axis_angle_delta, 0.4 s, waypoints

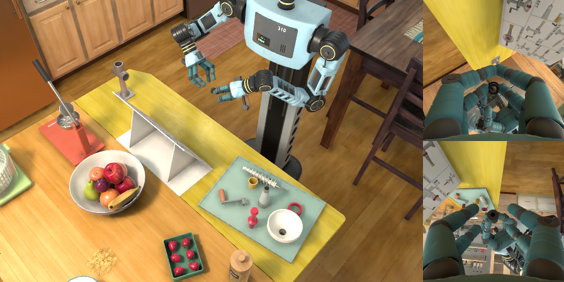R 357 -162 233, 14 70 -70, -99 11 -9, 40, tips 19 -28 131, 19 28 131, -19 28 131, -19 -28 131. L 374 -81 206, 32 -75 -58, 82 -9 57, 0, tips 19 7 125, 19 -2 122, -19 -13 130, -19 14 130. Base. Camera 1337 615 1360, -50 -38 -77, -61 79 1

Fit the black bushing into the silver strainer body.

right position: 0.0 0.0 0.0; gripper: 4.1; thumb: 0.0 0.0 0.0; index: 0.0 0.0 0.0; middle: 0.0 0.0 0.0; ring: 0.0 -0.1 0.0
left position: 0.0 0.0 0.0; thumb: 0.0 0.4 0.2; index: 0.0 -0.5 0.2; middle: 0.0 1.5 -0.6; ring: 0.0 -1.5 -0.6
base: 0.2 -1.7 0.1
